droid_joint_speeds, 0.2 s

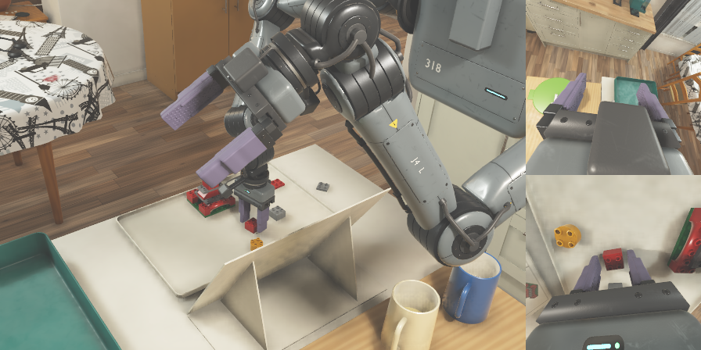R joints 16 73 -72 102 -37 -27 -90, 229 -416 29, 0 0 -100, 22 -98 0, 48. L joints 51 -10 -16 101 5 -98 14, 659 52 639, 79 -20 -58, -12 -98 17, 94. Torso joints 681. Base. Camera 939 553 984, -50 -66 -56, -81 59 3

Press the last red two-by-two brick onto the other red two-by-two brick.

[-0.02, -0.05, -0.01, -0.09, 0.05, 0.01, -0.05, 0.49, 0.00, 0.00, 0.00, 0.00, 0.00, 0.00, 0.00, 0.00, 0.000, 0.000, 0.000, 0.00]
